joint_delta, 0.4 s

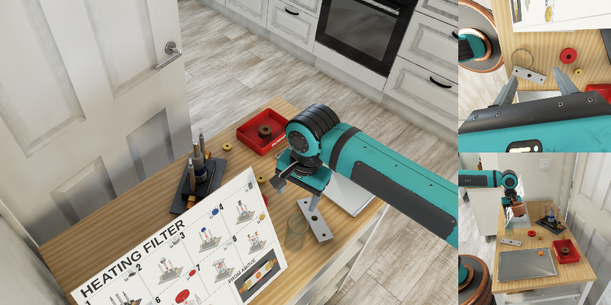R joints -16 -10 103 0 87 79, 530 139 164, 0 0 -100, 89 46 0, 72. Camera 154 507 893, 59 -30 -75, -45 -89 0

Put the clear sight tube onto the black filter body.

R482471564500466498500
